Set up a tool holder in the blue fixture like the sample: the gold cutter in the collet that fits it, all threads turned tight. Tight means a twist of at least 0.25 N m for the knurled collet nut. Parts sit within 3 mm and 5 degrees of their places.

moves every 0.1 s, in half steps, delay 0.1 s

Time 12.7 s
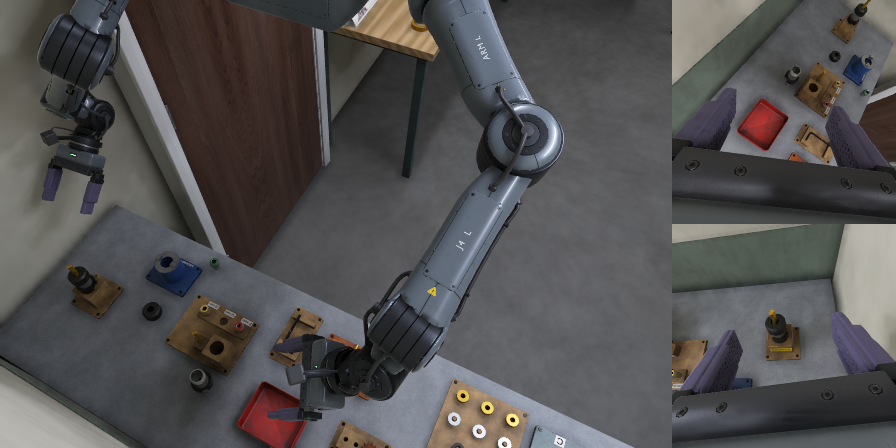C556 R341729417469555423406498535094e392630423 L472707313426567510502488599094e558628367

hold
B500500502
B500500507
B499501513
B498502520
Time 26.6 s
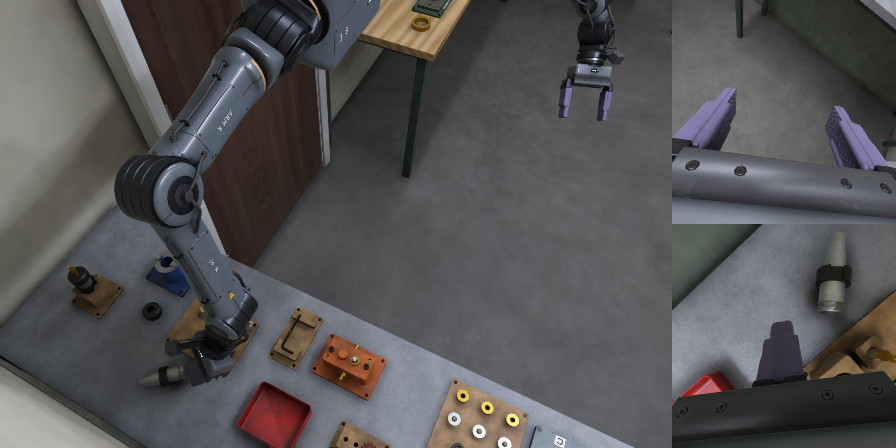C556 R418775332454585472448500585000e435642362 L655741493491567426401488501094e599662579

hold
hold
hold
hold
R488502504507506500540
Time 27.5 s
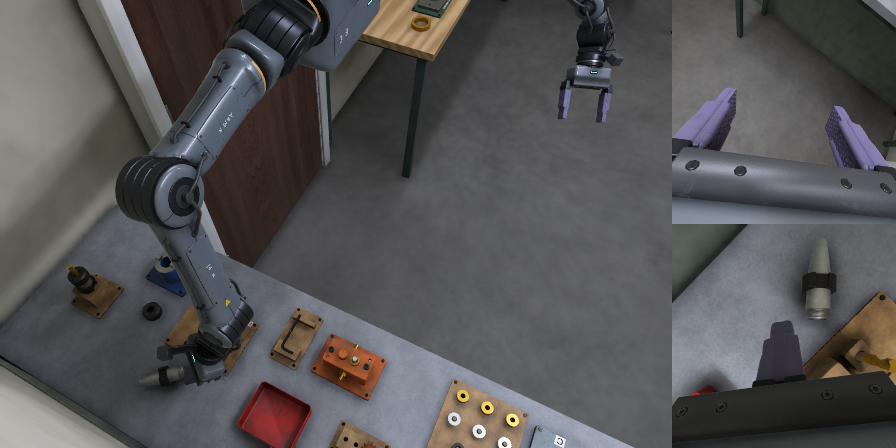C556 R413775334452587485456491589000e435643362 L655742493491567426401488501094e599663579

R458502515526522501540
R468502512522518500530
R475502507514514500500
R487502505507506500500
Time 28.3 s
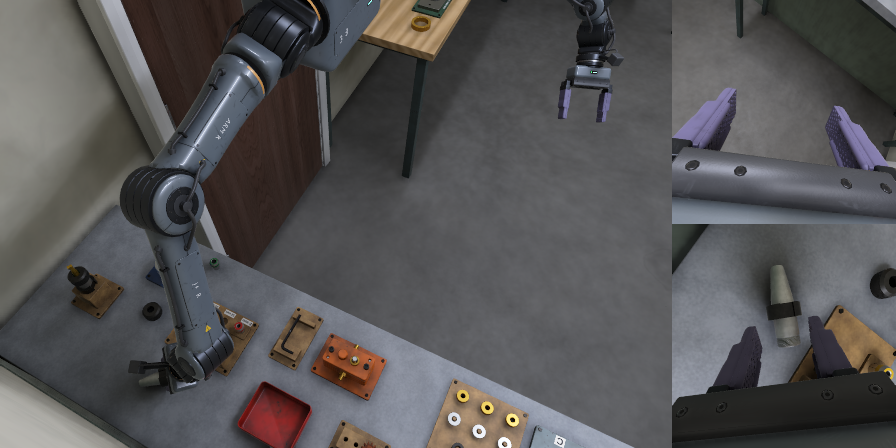C556 R402776337452586514473470591050e432651364 L655742493491567426401488501094e599663579

R498520506
R496538512
R497546515
R498544513
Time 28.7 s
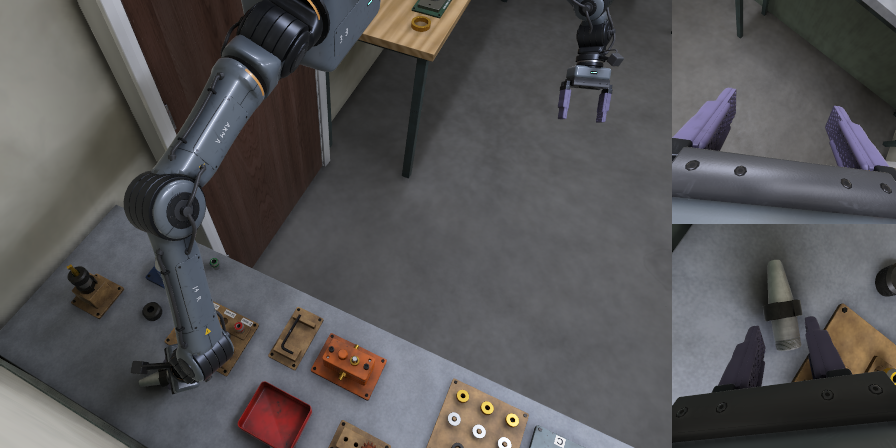C556 R401782339452587515474470592042e432655365 L655742493491567426401488501094e599663579

R496536509
R497528508
R498514503
R500504500500502500500
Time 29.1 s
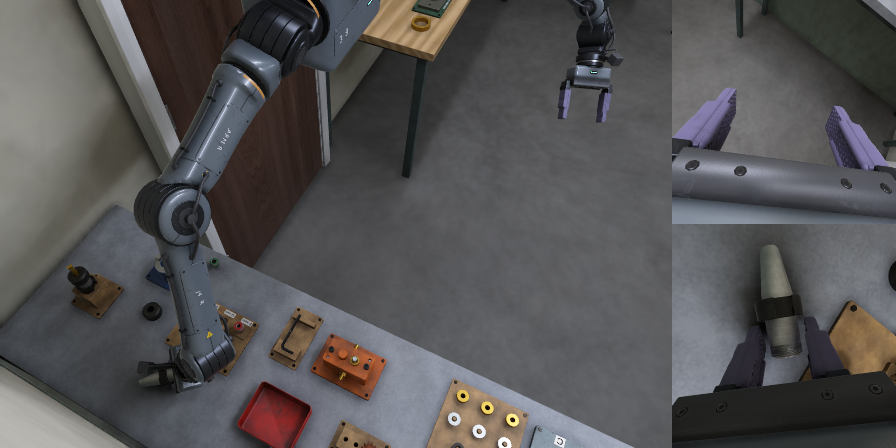C556 R401789341452586515473470592042e431664368 L655742493491567426401488501094e599663579

hold
R502500501500500500460
R501500503500500500460
R500500500500500500460
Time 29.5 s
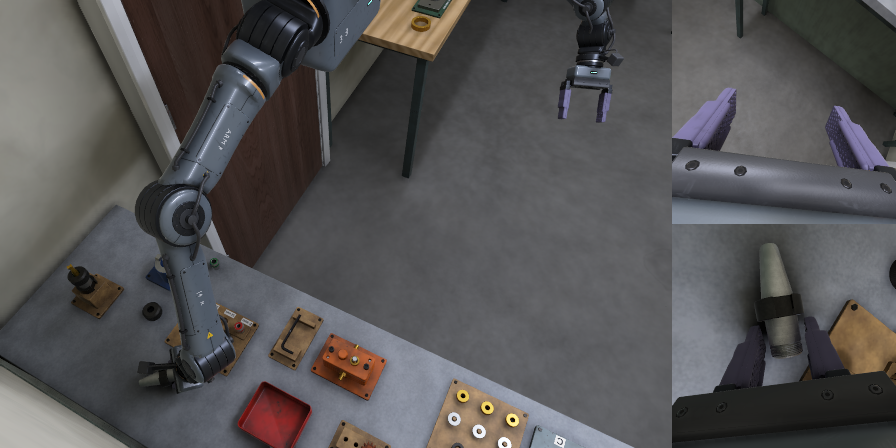C556 R401789341452586515474470592042e431665368 L655742493491567426401488501094e599663579

R499500497500500500460
hold
R500500500
hold
hold
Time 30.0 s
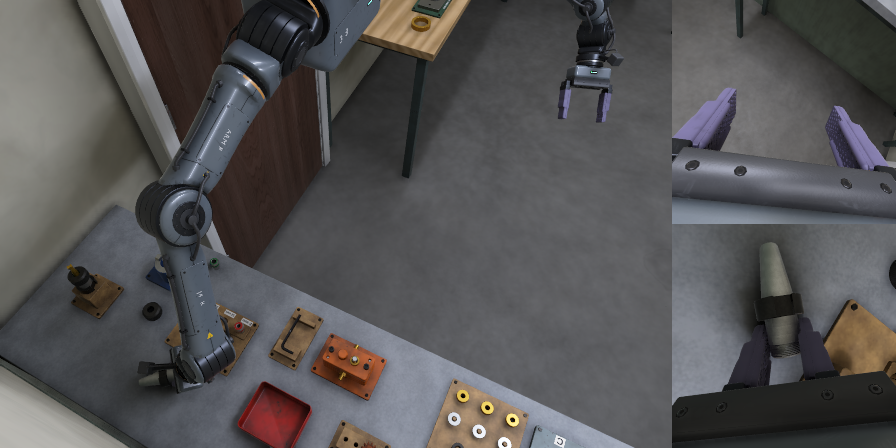C556 R401789341452586515474470592032e432665368 L655742493491567426401488501094e599663579

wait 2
R500484500507494500500
R499470502514486500500
R495460504520480499500
R494458515526476498500
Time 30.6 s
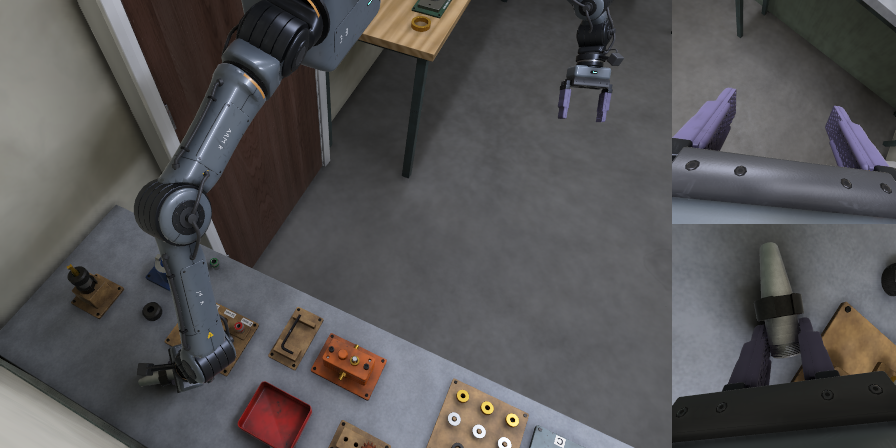C556 R401786341452586517469465589032e432663367 L655742494491567426401488501094e599663579

R494460523527474499500 L500500500
R493462527527474499500
R495464528527476499500
R493464527527476499500
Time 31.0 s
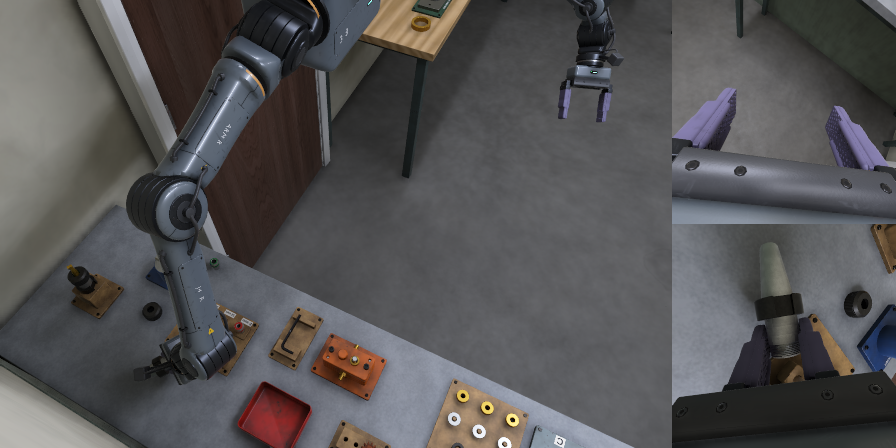C556 R400778346449583525453449572032e432655365 L655742494491567426401488501094e599663579

R493464527528474498500
R492464529528474498500
R492464529526476498500
R493466527526476498500
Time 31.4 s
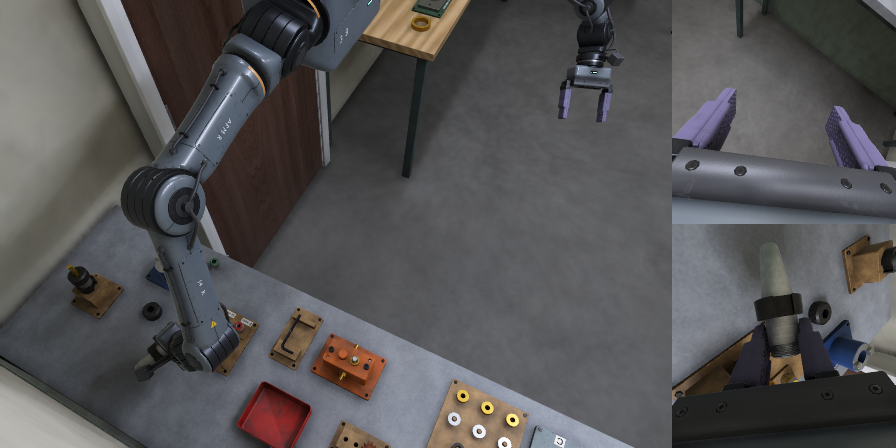C556 R398770352445578531439437549032e433650363 L655742494491567426401488501094e599663579

R493466527527476499500
R491468530527474499500
R491472530527474499500
R490472532527476499500
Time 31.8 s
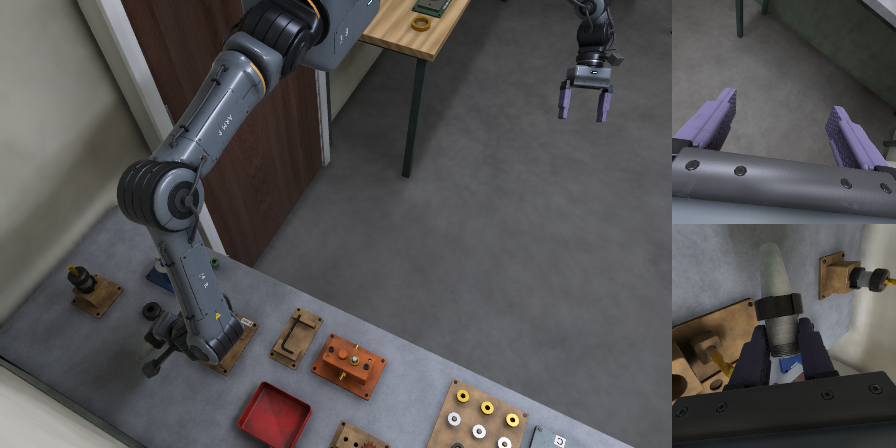C556 R397763359440572536431431523032e434645362 L655742493491567426401488501094e599663579

R493474532527476499500
R492476533527474499500
R492478536527474497500
R491478535527476497500
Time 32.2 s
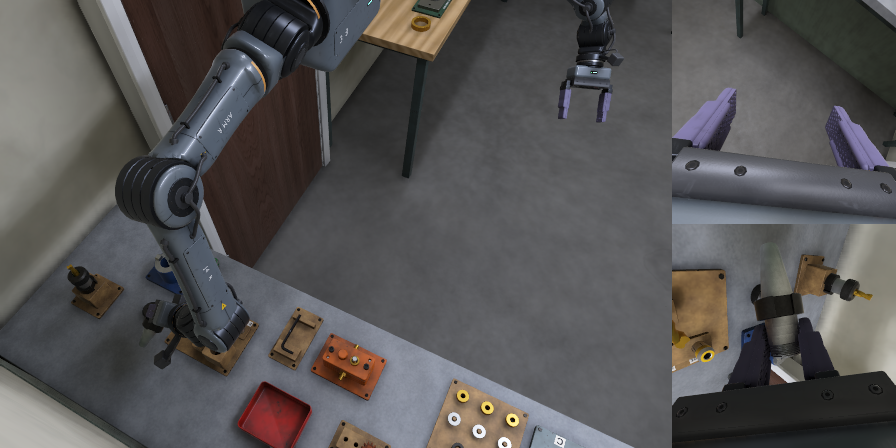C556 R395758366434565538428430494032e434643362 L655742493491567426401488501094e599663579

R491480535527476499500
R491484538527476499500
R492486540527476499500
R491486538527474499500
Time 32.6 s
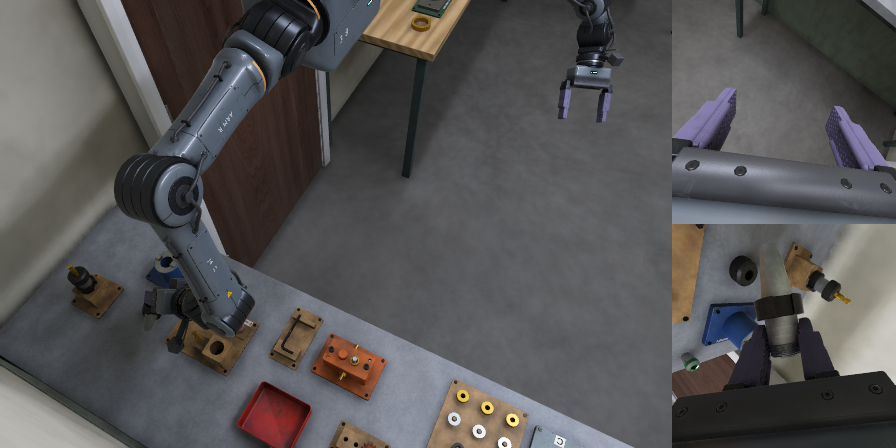C556 R393754375428558537431436466032e434642362 L655742494491567426401488501094e599663579

R489486536527474499500
R489486536526476498500
R490488539526476498500
R490490539528476498500
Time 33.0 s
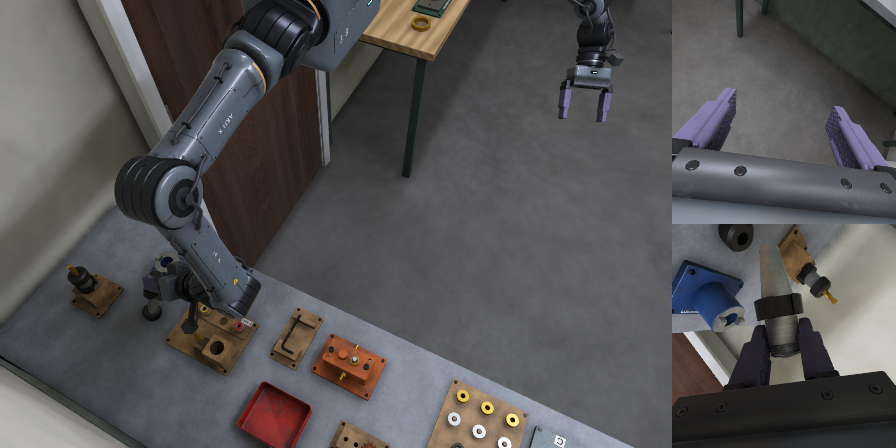C556 R391751383422552534439447441032e434643362 L655742494491567426401488501094e599663579

R490492539528476498500
R491492538527476499500
R491494538527474499500
R491498538528474498500
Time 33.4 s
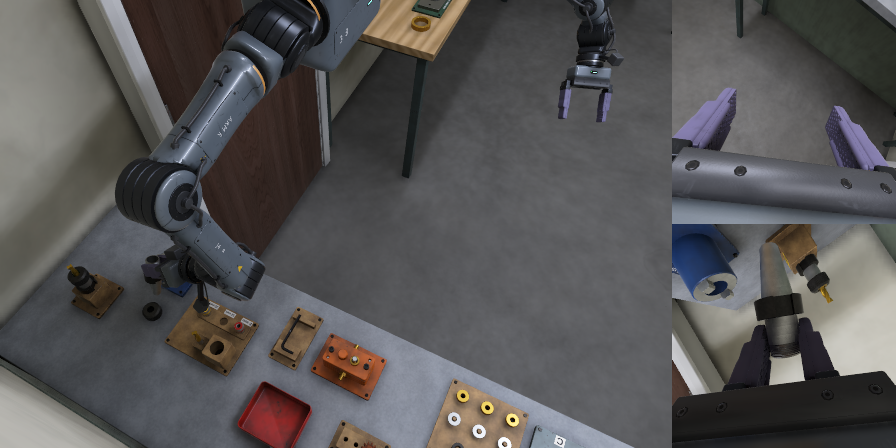C556 R389750392417547529452463420032e433646363 L655742493491567426401488501094e599663579

R491500538527476497500
R491502538526476498500
R491502538527476499500
R494504537526476498500
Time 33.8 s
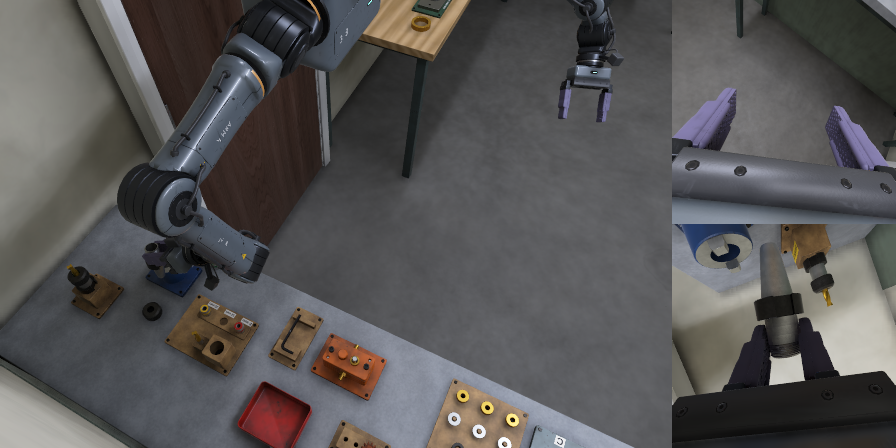C556 R387750400412543521469482407032e431653365 L655742493491567426401488501094e599663579

R494502530521480498500
R495502521516486499500
R496500509509492501500
hold
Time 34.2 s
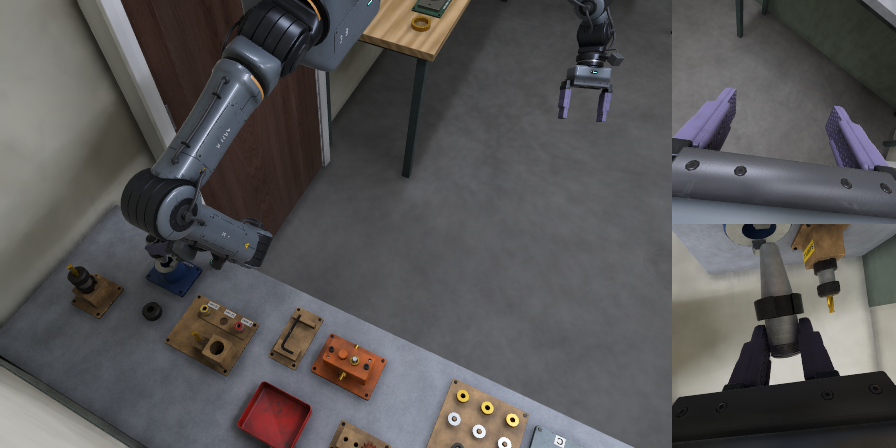C556 R385751407410542515483499401032e429659367 L655742494491567426401488501094e599663579

hold
hold
hold
R500520500
R502542501e506538509
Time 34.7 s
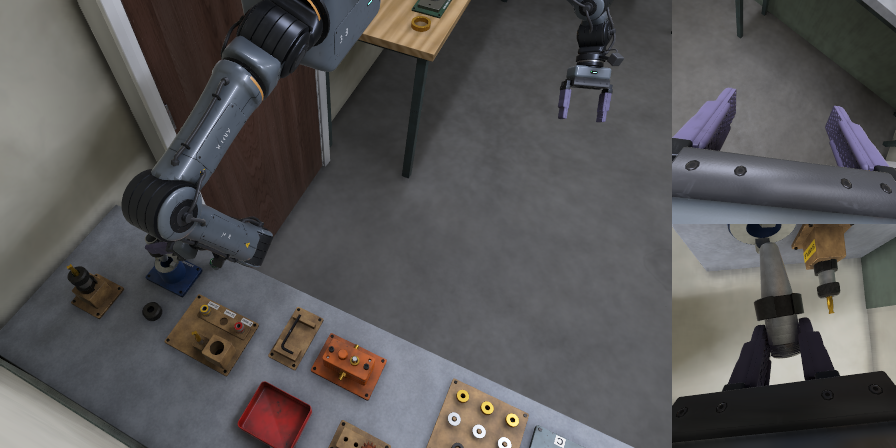C556 R385751407410541514484500401032e429660368 L655742494491567426401488501094e599663579

R502550504
R503550499
R498540499
R498528499
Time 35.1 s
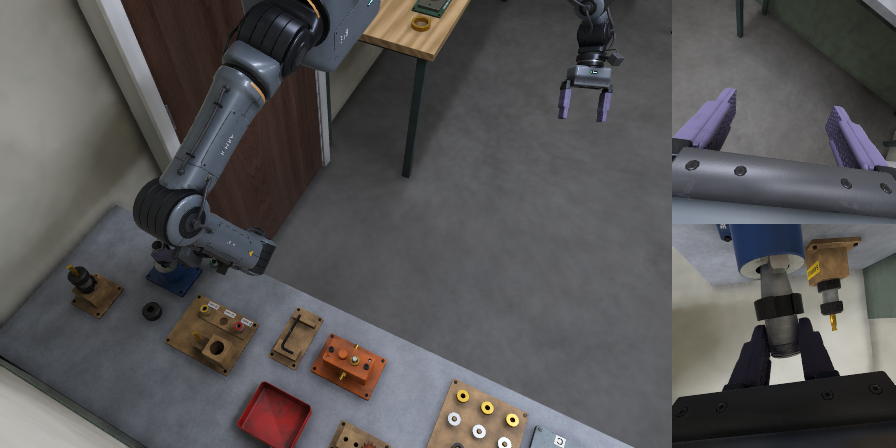C556 R386761408410541515484500401032e429669371 L655742494491567426401488501094e599663579

R499520497
R501518498
hold
hold
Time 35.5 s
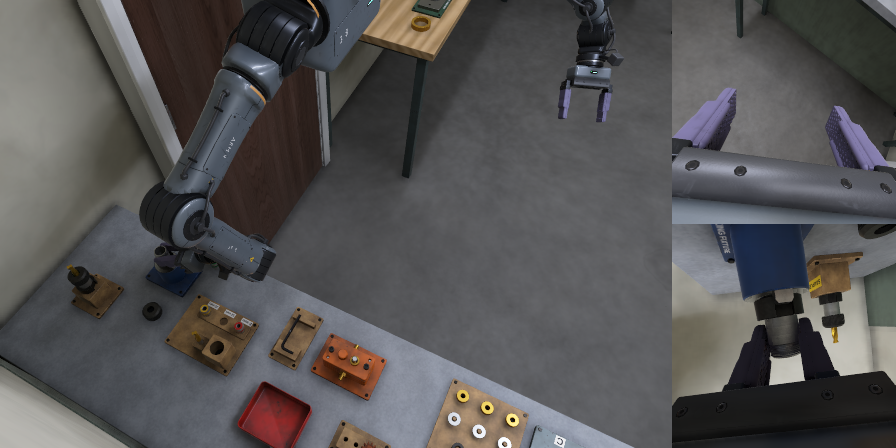C556 R385767408410541515484500401032e430673373 L655742494491567426401488501094e599663579

R501502498498500499515
hold
hold
hold
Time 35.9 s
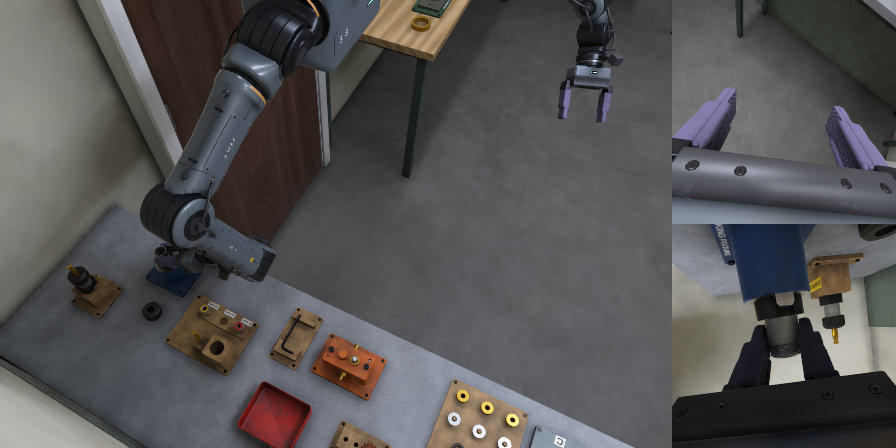C556 R385767408410541514484500401032e430673373 L655742494491567426401488501094e599663579

hold
hold
R502496501
R502478501497502498500
R502462501493506495500
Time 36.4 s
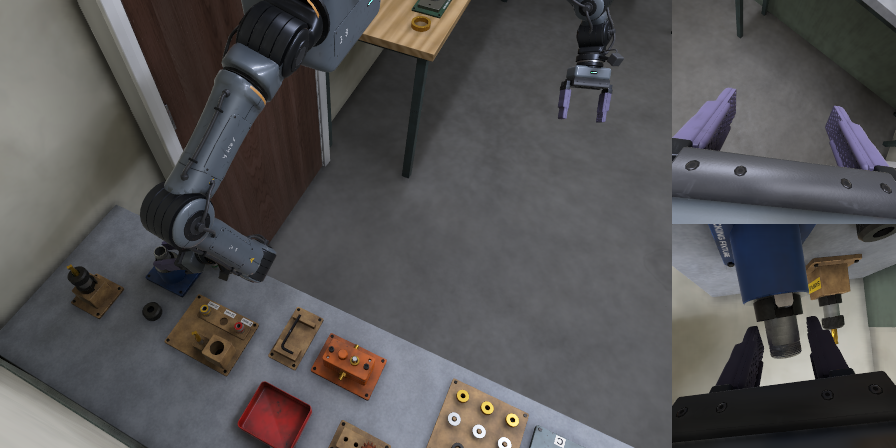C556 R385767407410541514484500401047e430673373 L655742493491567426401488501094e599663579

R500466500484514491500
R502478501476520489500e491438482
R503486502475524487500
R505490503475524487500
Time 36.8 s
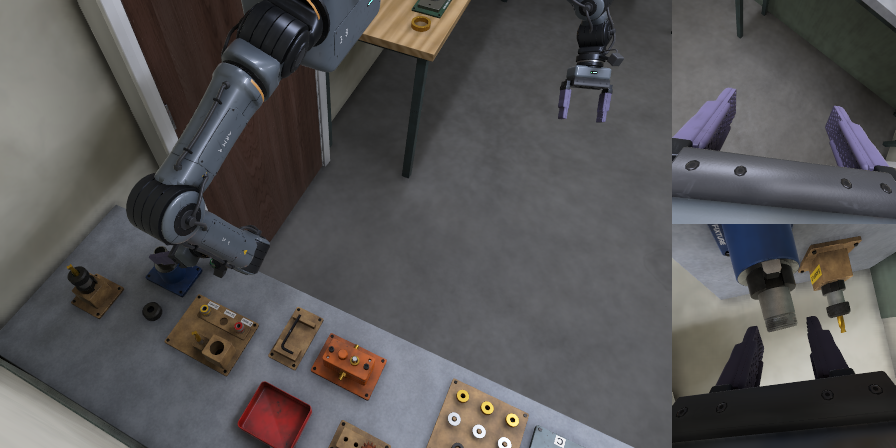C556 R386761408414549517475489404047e428662369 L655742493491567426401488501094e599663579

R511494502473524486500
R514498505474524485500
R517502504474522485500
R518504505475522487500
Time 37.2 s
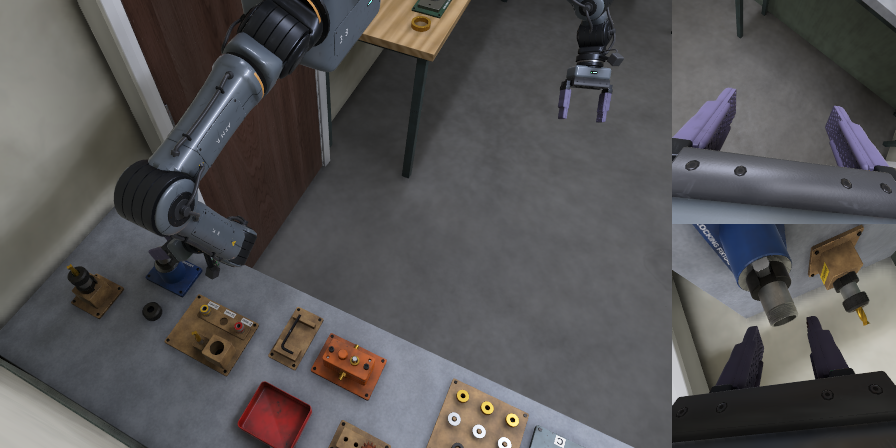C556 R388759409424561521456474414047e430649365 L655742493491567426401488501094e599663579

R520508506473524486500
R520508506473524486500
R520508506475522487500
R521510505474522485500
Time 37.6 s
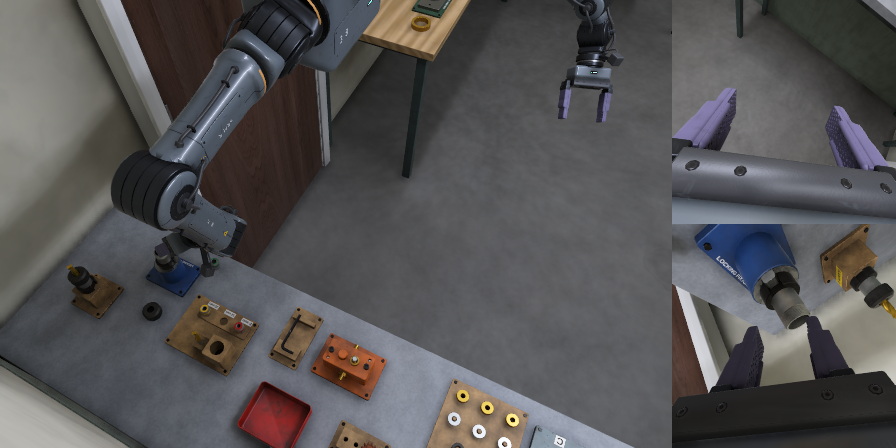C556 R392760410434573520439463430047e433642363 L655742493491567426401488501094e599663579

R521512505474524485500
R518512503473524486500
R519512504475522487500
R519512504475522487500
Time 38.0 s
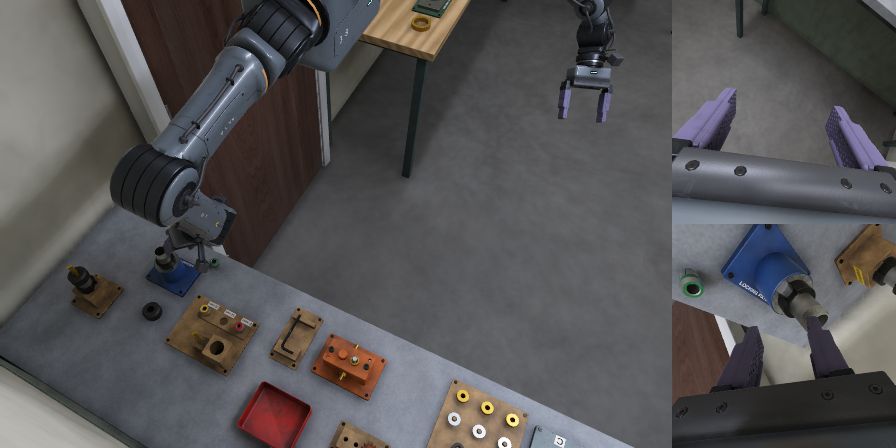C556 R397763411446583515424459451047e434639362 L655742493491567426401488501094e599663579

R519512504474522485500
R518512503474522485500
R518512503473524486500
R520512502473524486500
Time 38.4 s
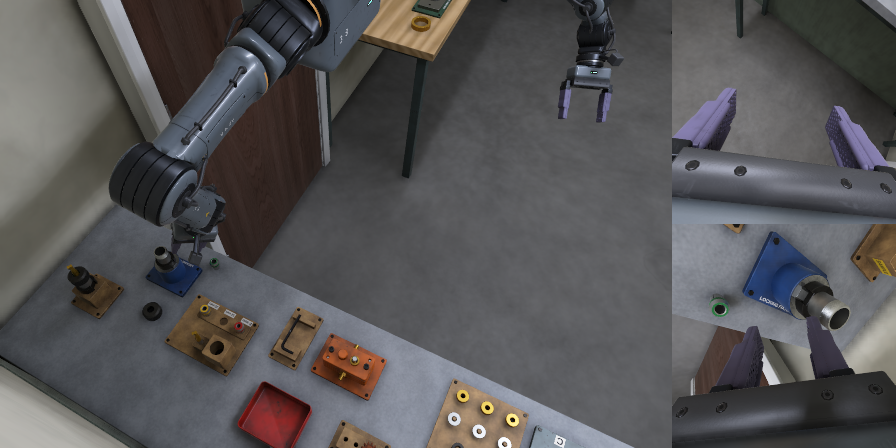C556 R401766411457590506413460473047e433639362 L655742493491567426401488501094e599663579

R518512503473522486500
R516512501473522486500
R518512503473522486500
R517512500473522486500
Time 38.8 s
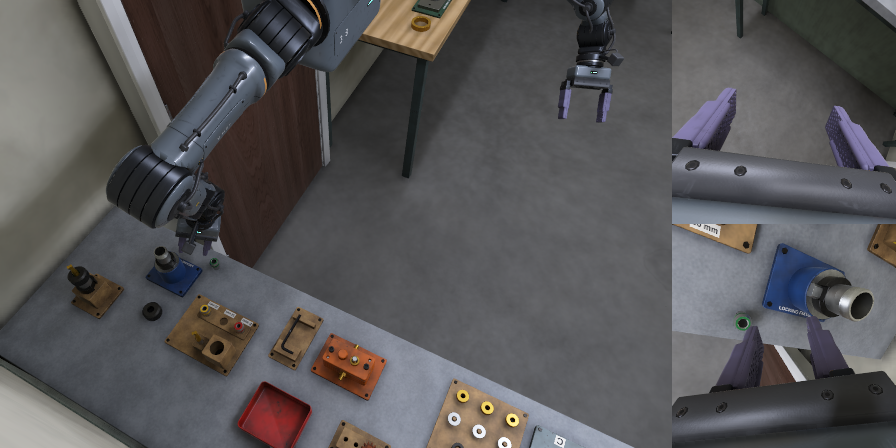C556 R405768412466594494406466497047e430643364 L655742493491567426401488501094e599663579

R517514500474522485500
R516514499474522485500
R514514500473524486500
R514514500473524486500
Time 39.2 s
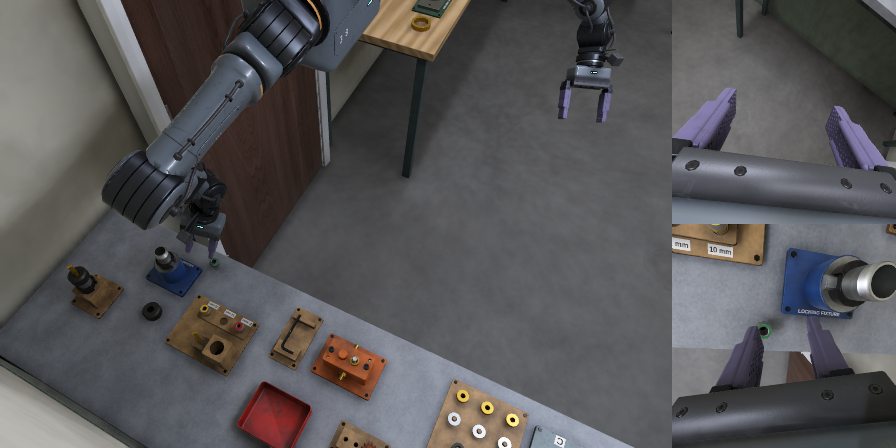C556 R409771412474594480404478520047e424650368 L655742493491567426401488501094e599663579

R514512500473522486500
R513512499475520487500
R510510500478518490500
R508508498484514491500
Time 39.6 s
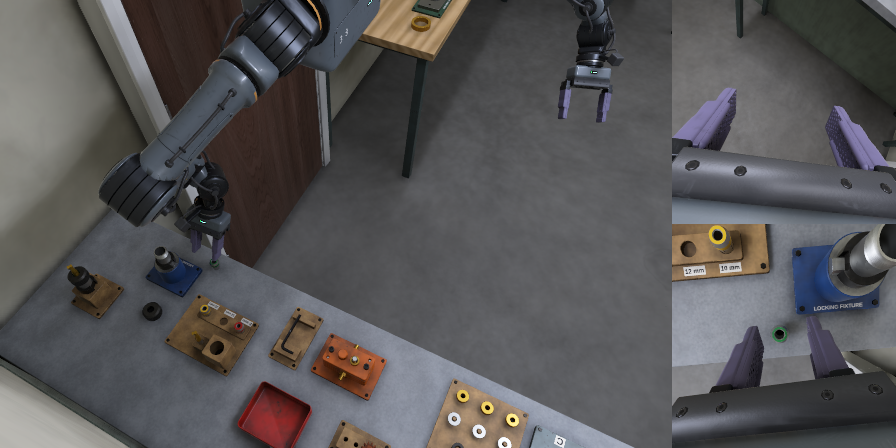C556 R411774412478591466408493539047e416661377 L655742493491567426401488501094e599663579

R504504498491506496500
hold
R501500498498500499500
hold
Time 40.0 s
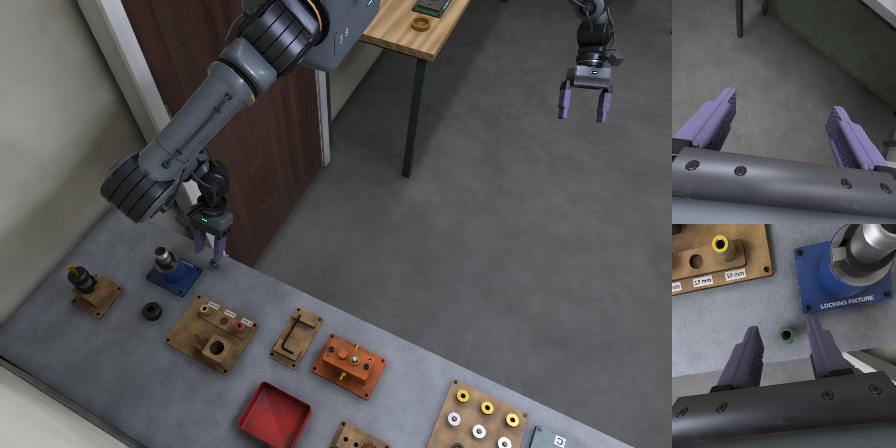C556 R412775412479589460411500545047e413666382 L655742493491567426401488501094e599663579

hold
R498510499500508500493
R497524498500518500500
R499536494500518500500
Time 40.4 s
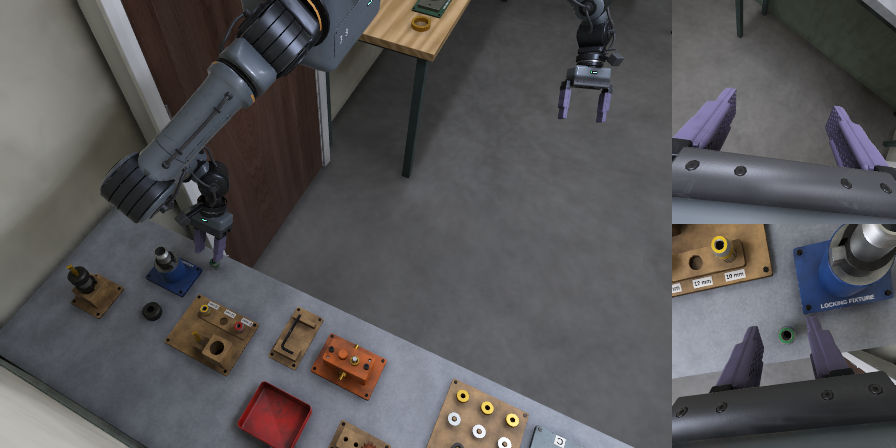C556 R412776412479589460412500548047e414666382 L655742493491567426401488501094e599663579

R499542497502516501500
R499538502
R498530499
R500516500
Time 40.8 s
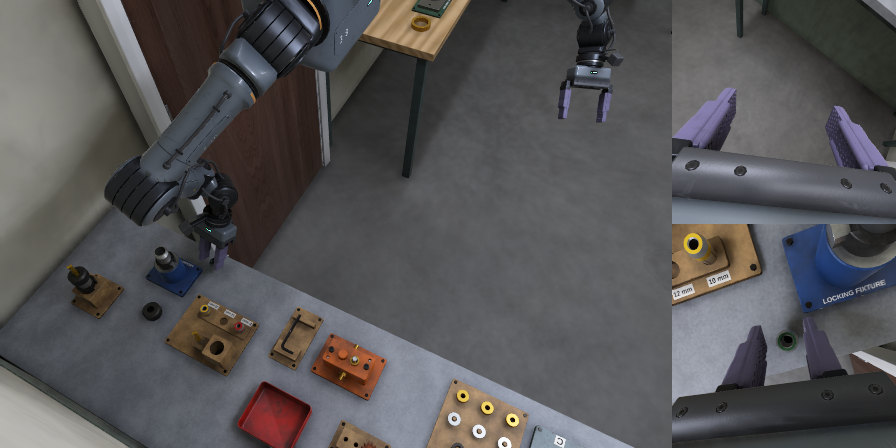C556 R412784411474589463418500557040e415668381 L655742493491567426401488501094e599663579

R502504501
hold
R500500500500500500460
hold
R500500500
hold
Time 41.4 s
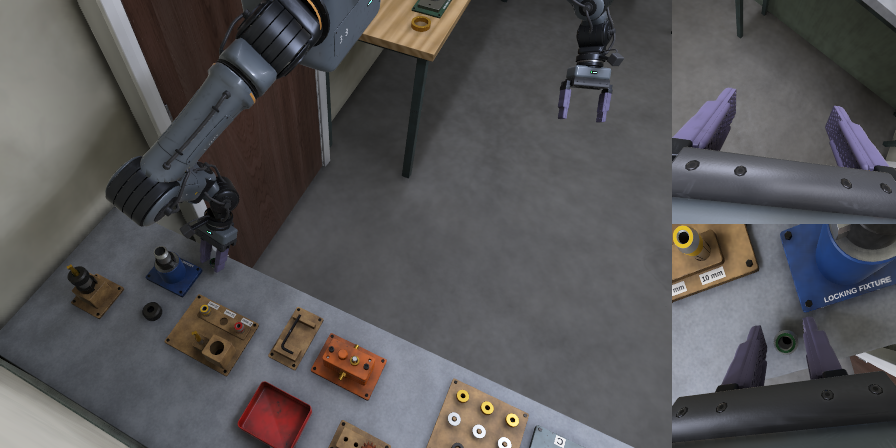C556 R412786411474589463418500557040e415669382 L655742493491567426401488501094e599663579

hold
hold
hold
hold
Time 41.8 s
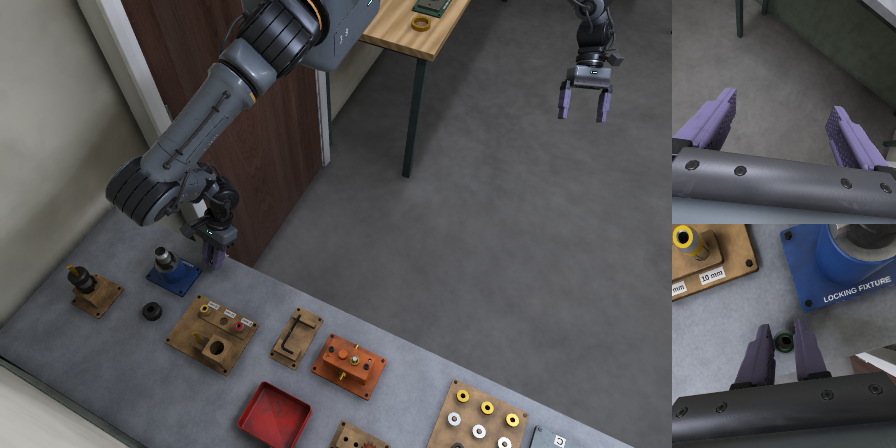C556 R412786411474589463418500557023e415669382 L655742493491567426401488501094e599663579

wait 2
R496472499500508500500
R488442499500518500500
R475420495500526500500
R461410493500532500500
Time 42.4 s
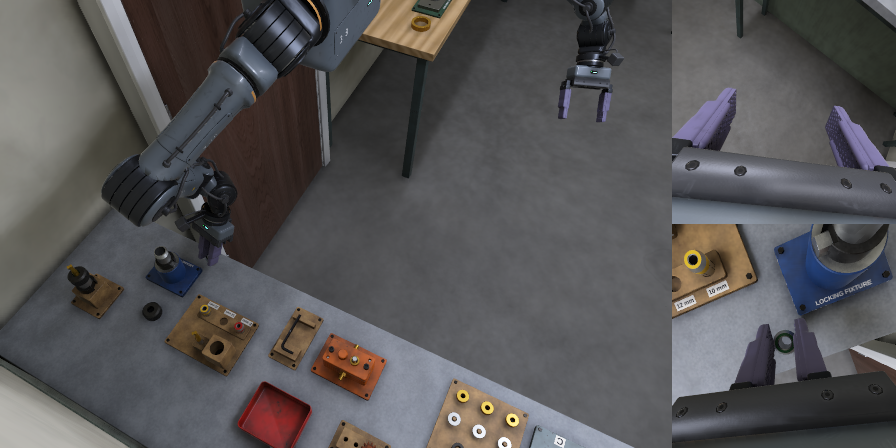C556 R410778411471589466424500565023e416664379 L655742493491567426401488501094e599663579

R450408492500536500500
R440414492500536500500
R429428490500536500500
R421444487500534500500
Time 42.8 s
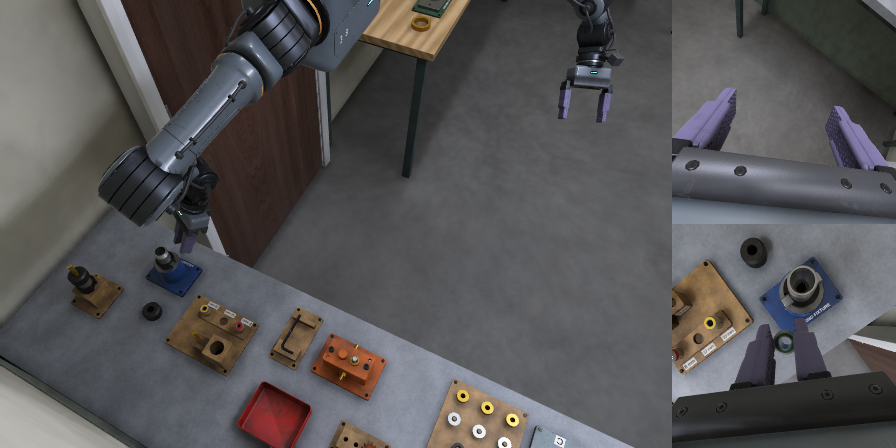C556 R398758409463589475443500582023e425646367 L655742493491567426401488501094e599663579

R430470488500528500500
R445492491500522500500
R469502496
R489502498501504503500
